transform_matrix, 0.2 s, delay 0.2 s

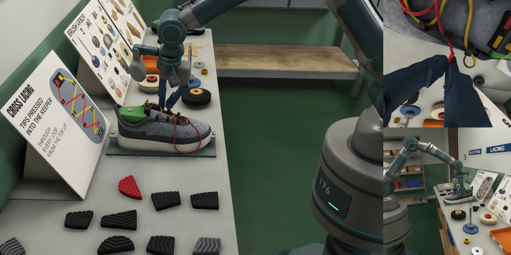R 580 -301 943, 6 -15 -99, 93 -36 11, 2. Base. Camera 849 650 1502, -30 -79 -54, -94 34 2
matrix: 0.371 0.927 0.059 0.580 0.922 -0.359 -0.147 -0.301 -0.115 0.109 -0.987 0.943; gripper: 0.002
base: 0.000 0.000 0.000

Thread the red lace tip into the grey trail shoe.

matrix: 0.371 0.927 0.061 0.579 0.922 -0.360 -0.140 -0.303 -0.108 0.108 -0.988 0.945; gripper: 0.000
